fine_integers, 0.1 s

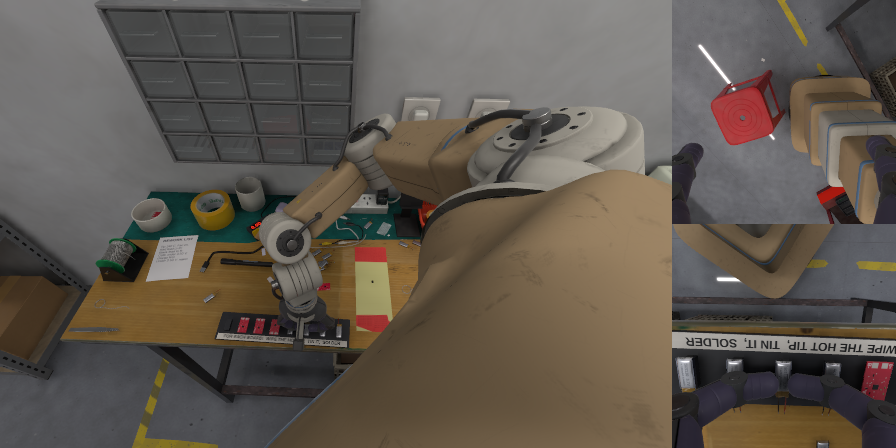R 261 -237 14, 0 1 -100, 85 52 1, 6, tips 0 -12 130, 0 10 130. L 279 285 339, 0 0 -100, 0 -100 0, 126, tips 0 75 146, 0 -74 147. Base. Head -55 50. Camera 61 -63 689, 37 -53 -77, -82 -57 0
26092,-23681,1369,15344,27413,93,576,0,-1203,12967,0,1033,13009,27929,28476,33895,-31414,-8,34,12610,0,7456,14602,0,-7401,14657,0,0,0,-9599,8732

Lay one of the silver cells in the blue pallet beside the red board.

26080,-23679,1356,15342,27414,94,0,0,-896,12902,0,687,12797,27909,28471,33905,-31416,-7,37,12610,0,7456,14602,0,-7401,14657,-1,-2,-1,-9595,8731
